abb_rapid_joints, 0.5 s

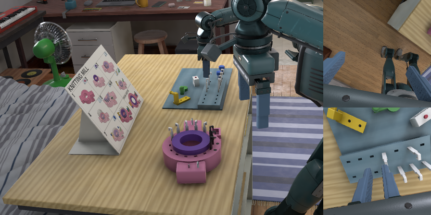R joints 73 98 -76 112 -89 86 35, 328 -486 113, 3 -1 -100, -35 -94 0, 18. L joints 151 56 -121 94 -57 110 -145, 387 331 387, 0 0 -100, 0 -100 0, 110. Torso joints 386. Base. Camera 608 1077 800, -5 -89 -46, -99 11 -10
T_ROB_R: MoveAbsJ [73.5,98.4,-75.5,112.3,-89.4,85.8,34.9], vmax, fine, tool0;
T_ROB_R: g_MoveTo 18.1;
T_ROB_L: MoveAbsJ [151.3,55.9,-120.8,93.7,-56.6,110.2,-145.2], vmax, fine, tool0;
T_ROB_L: g_MoveTo 110.0;
Set_torso [386.3];
Set_base [0.0,0.0,0.0];

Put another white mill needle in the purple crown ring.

T_ROB_R: MoveAbsJ [68.2,98.8,-81.3,109.6,-92.0,75.2,31.2], vmax, fine, tool0;
T_ROB_L: MoveAbsJ [151.3,55.8,-120.8,93.7,-56.6,110.2,-145.2], vmax, fine, tool0;
Set_base [-0.1,-0.1,0.0];
